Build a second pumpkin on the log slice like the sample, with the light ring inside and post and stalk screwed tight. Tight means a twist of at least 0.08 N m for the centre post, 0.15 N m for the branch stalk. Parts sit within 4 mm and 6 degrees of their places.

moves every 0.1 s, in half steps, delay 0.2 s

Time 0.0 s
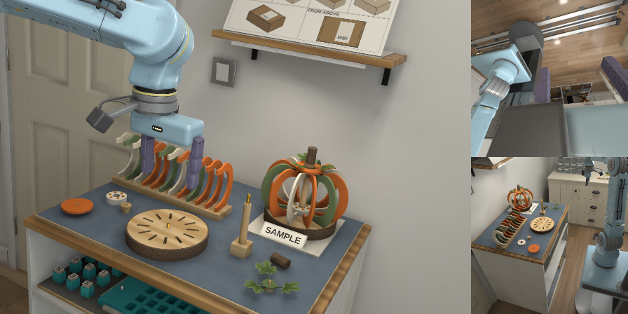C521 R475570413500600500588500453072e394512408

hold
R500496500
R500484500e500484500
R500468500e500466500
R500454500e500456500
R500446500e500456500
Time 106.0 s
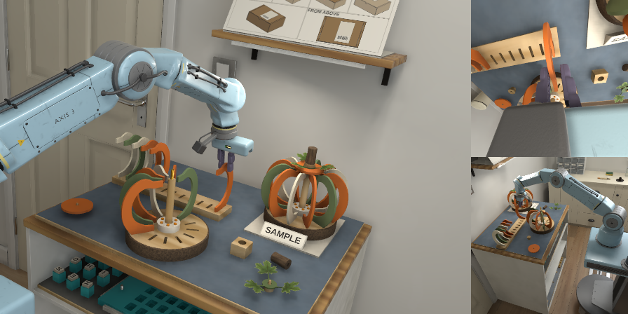C521 R504615537508599515589500454016e452544468

hold
R500500500500500500484
hold
hold
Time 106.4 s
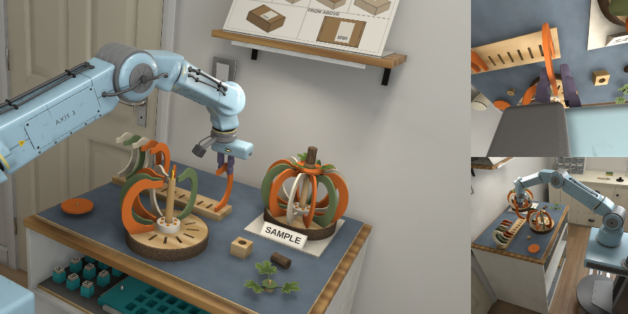C521 R504617538508599515589500454016e452544468

hold
hold
hold
hold
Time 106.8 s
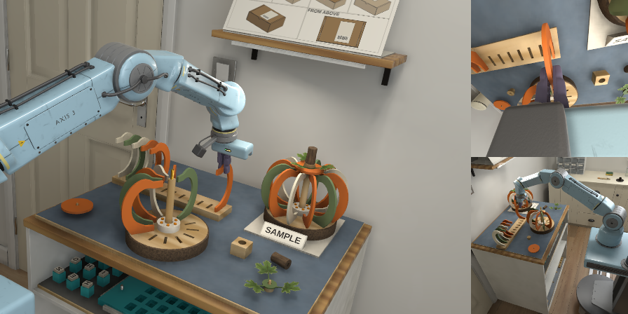C521 R504617537508599515589500454005e452544468

hold
R500488500
R499474497
R493460486
R485456471500502500500
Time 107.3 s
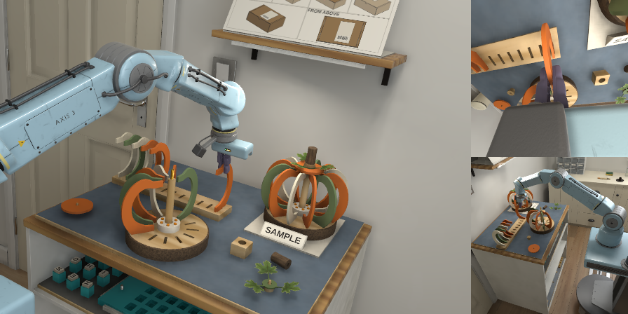C521 R504616537508599515589500454005e452544468

R473458448500508500500
R462466430500516500500
R451472414500534500500
R447478408499552502500e444412450
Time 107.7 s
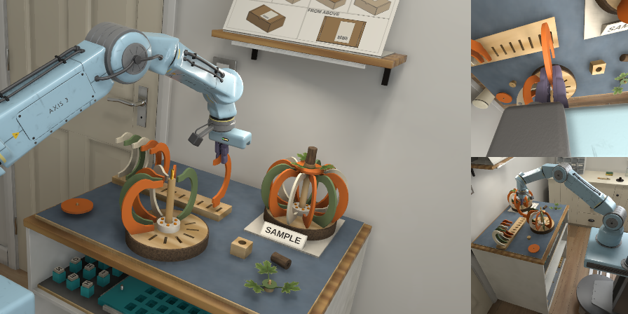C521 R501607531508599515587500451005e448533462

R452490421499556502500e448434465
R463504437498552499500e455458482
R477518463498534499500e473482497
R491526485499516502500
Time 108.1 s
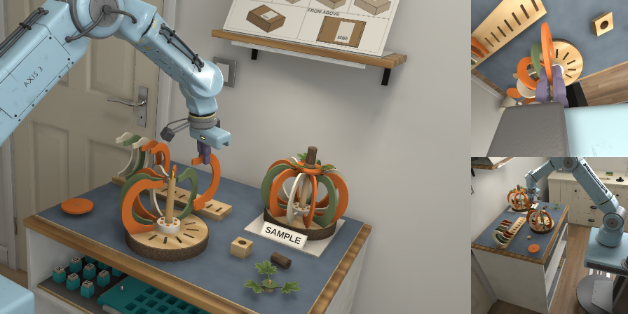C521 R490602513512598512567501426005e437514452

R498524495
R500514500
hold
hold
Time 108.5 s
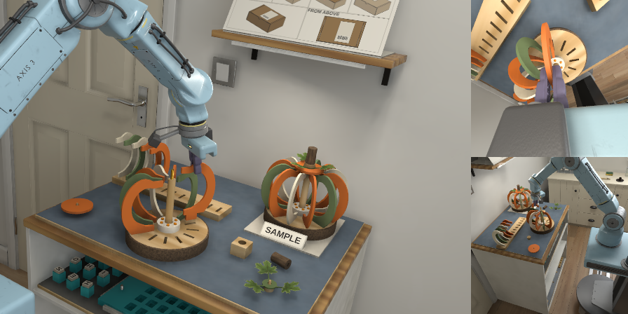C521 R487607507514599509553500415005e434512452

R500500500
hold
hold
R500504500
R500512500
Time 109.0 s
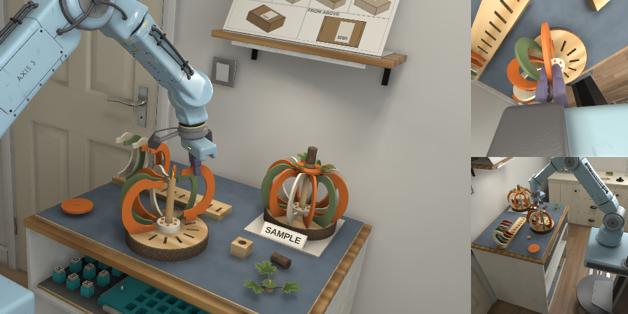C521 R487608507514599509553500415005e435513453

R500518500
R500518500
R500520500
R500520500
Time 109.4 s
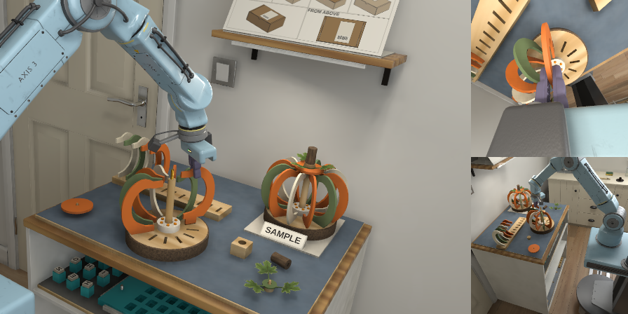C521 R487610507514599509554500416005e435513453

R500514500
hold
hold
R500500500500500500510
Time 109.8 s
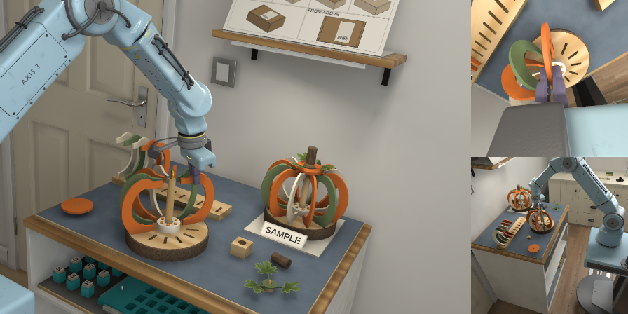C521 R487614507514599509553500415005e436515454

hold
R499500502
R499496502
R499486502
R499472502
R498454504
R493444510500498500500
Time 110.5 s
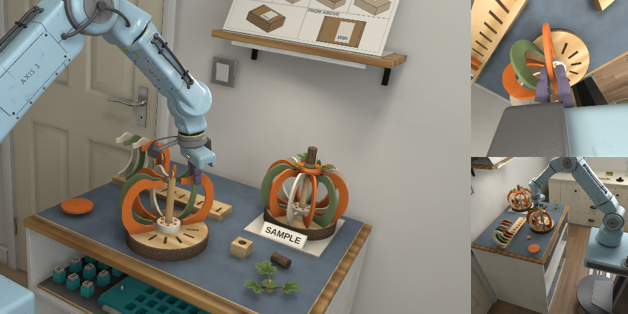C521 R487611508514599509553500416016e435514454

R479460528500494500500
R464486550500488500500
R447502577500482500500
R435506591500478500500
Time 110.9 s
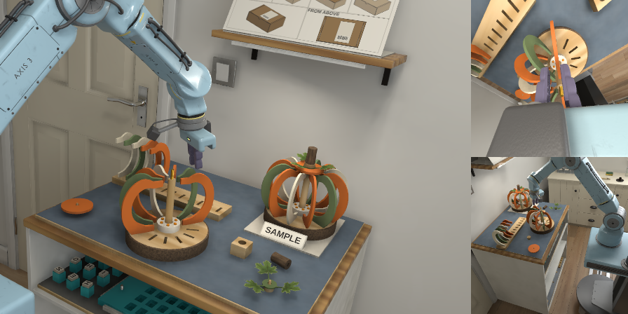C521 R485602510514599510555500417016e432511452

R427508599500476500500
R426508600500476500500
R428508601500476500500
R428508601500476500500
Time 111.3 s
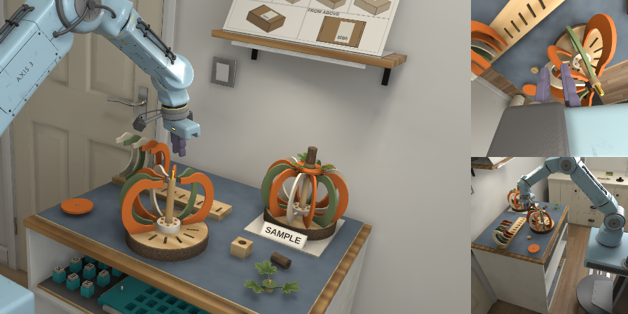C521 R472603529512599511568500426016e428516461

R428508601500474500500
R429508598500476500500
R435506591501478498500
R442506579503482499500
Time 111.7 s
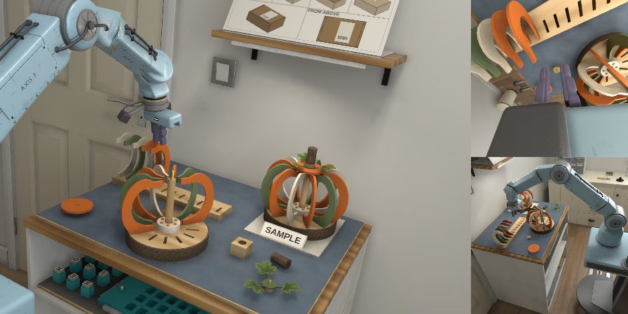C521 R456605551510599513580500440016e423526473

R459506556502486501500
R475508535500492500500
R488508517500496500500
R495508506
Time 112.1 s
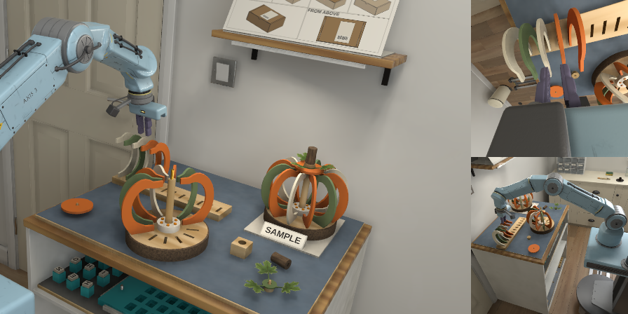C521 R443606568508599515588500452016e418539484

hold
hold
hold
hold
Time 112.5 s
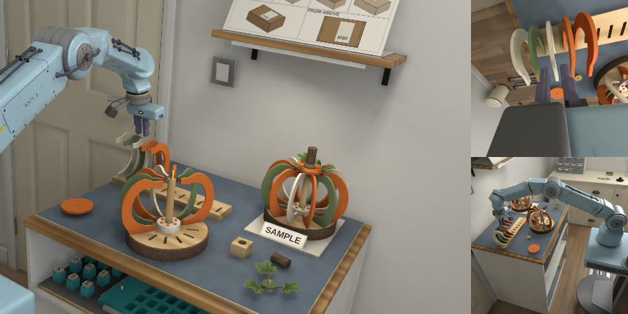C521 R441608570508599515589500454016e417542485

R503508499
R503518499
R503530499
R501536498
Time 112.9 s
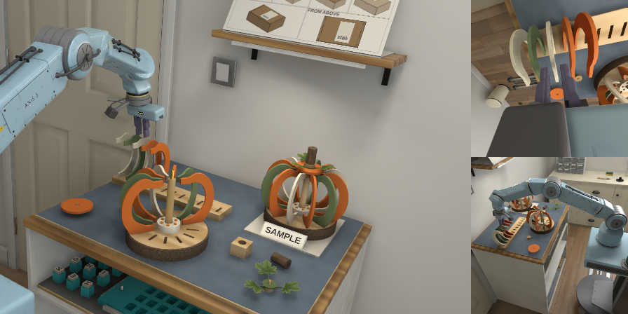C521 R442609570508599515589500454016e417542485

R501532498502500501500
R503522499
hold
hold
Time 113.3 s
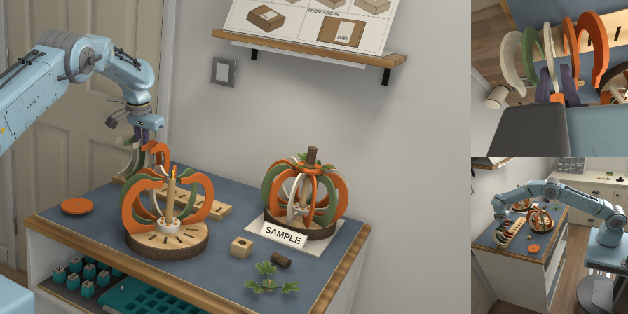C521 R442616570508599515589500454016e418544486

hold
R500500500500500500484
hold
hold
hold
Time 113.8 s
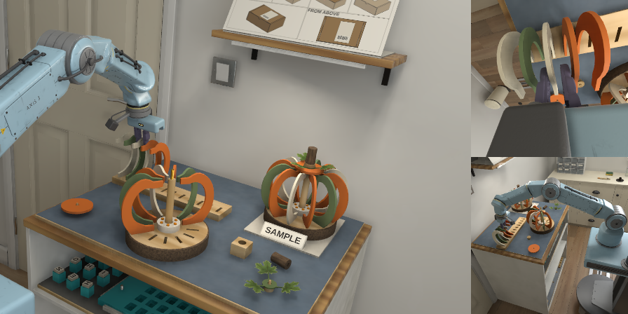C521 R442616570508598515589500454016e418544486

hold
hold
hold
hold
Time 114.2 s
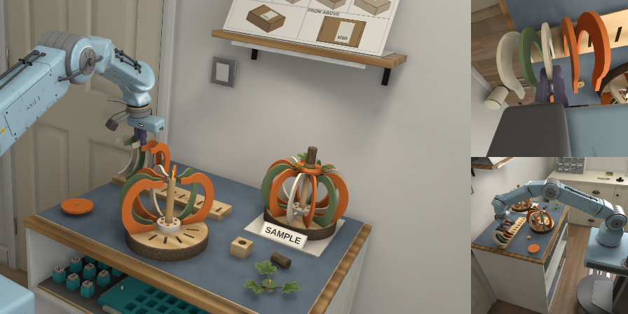C521 R442616570508599515589500454005e418544486

R500486500
R500466500
R498436495500502500500
R494412489500504500500
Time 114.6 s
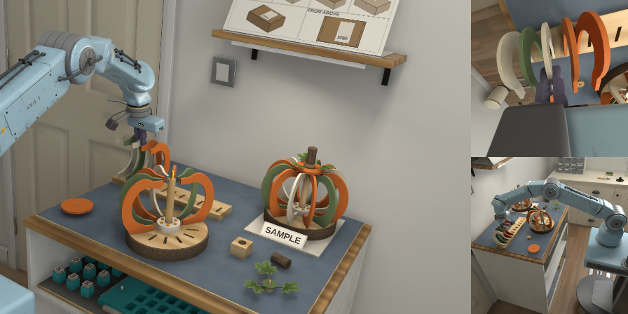C521 R442616570508599515589500454005e418544486

R490390482500506500500
R489382475500508500500
R497380468500512500500
R511390457500516500500
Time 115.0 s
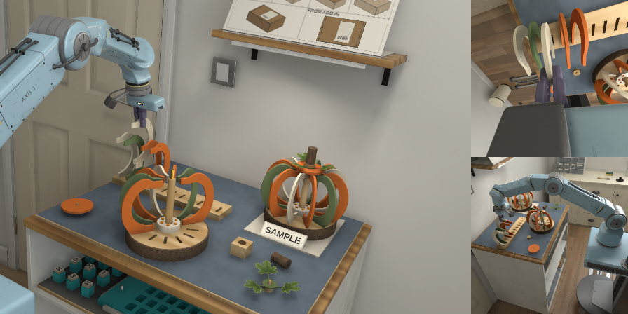C521 R441597568508598515587500451005e416535482

R535414437499524502500
R558436416497532501500
R572458403500538500500
R577474403500538500500
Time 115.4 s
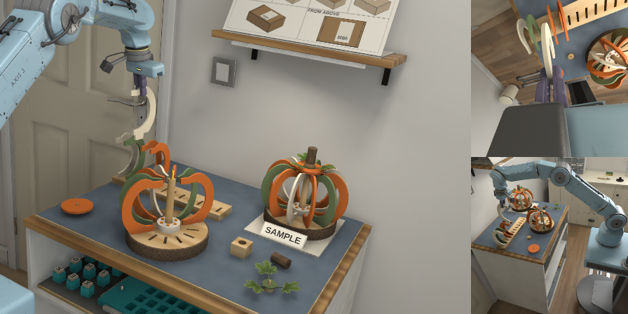C521 R444574558510598514580501440005e414522473

R578478401498538499500
R579478404498538499500
R578478401500538500500
R578478401500538500500
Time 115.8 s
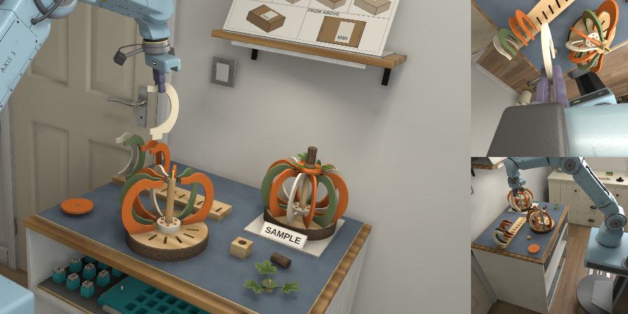C521 R460567536514598511560500420005e417509459

R580480402500538500500
R576486405499536502500
R569512415499534502500
R554542434498530499500
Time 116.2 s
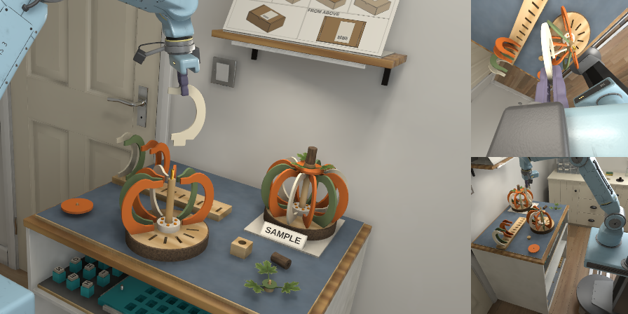C521 R477562515516598507535501406005e420503448

R533582460498524499500
R513610482500516500500
R504620495500510500500
R500618500501508498500
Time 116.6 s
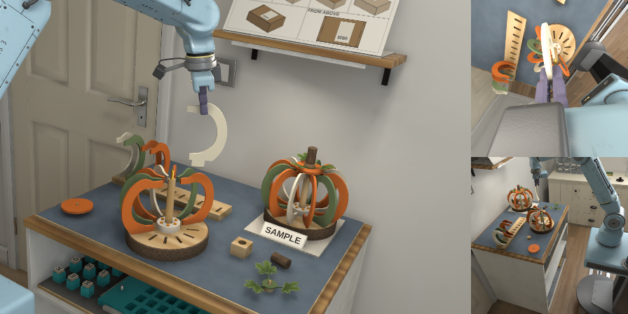C521 R489571501516599503512500401005e424503445

R500606500501506498500
R498586499500506500500
R498562499
R500544500
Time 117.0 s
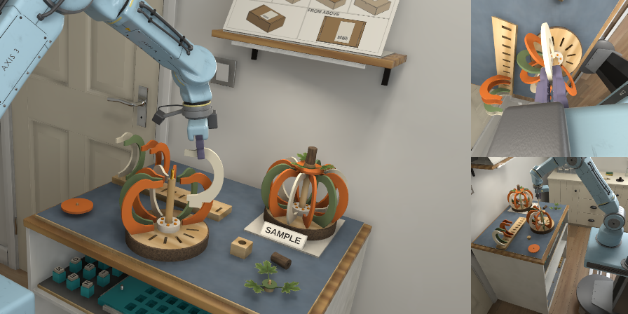C521 R490597500517598502506501400005e427508452

R500526500
R500512500
R500504500
hold
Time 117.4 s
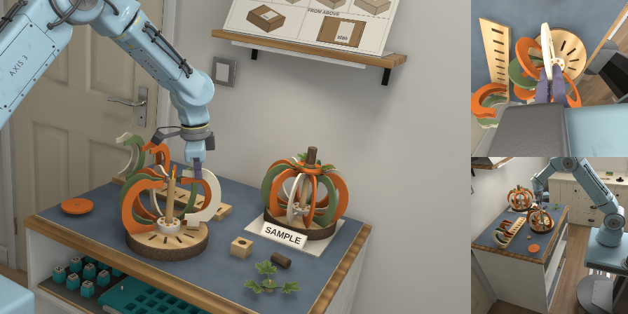C521 R490607500517599501504501400005e430512455

hold
hold
R500504500
R500512500
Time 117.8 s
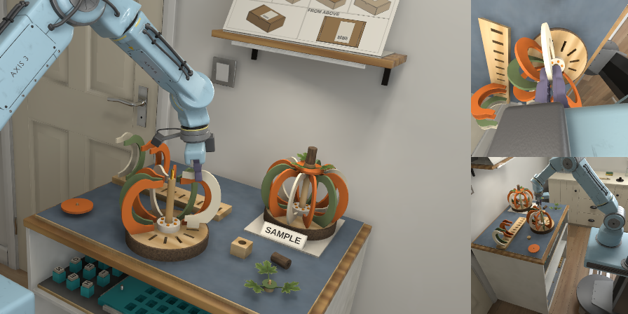C521 R490608500517599501504501400005e430512456

R500518500
R500520500
R500520500
R500520500
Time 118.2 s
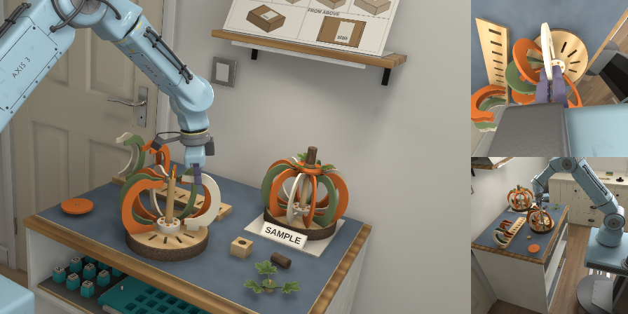C521 R490611500517599501504500400005e430513456

R500512500
R500504500
hold
hold
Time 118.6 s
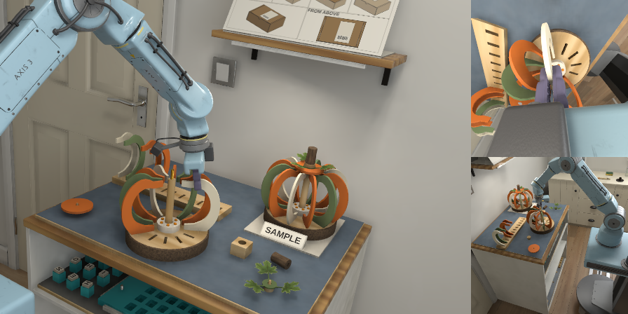C521 R490614500517599501504500400005e431515458

R500502500500500500510
hold
R499500502
R499496502
R501494503
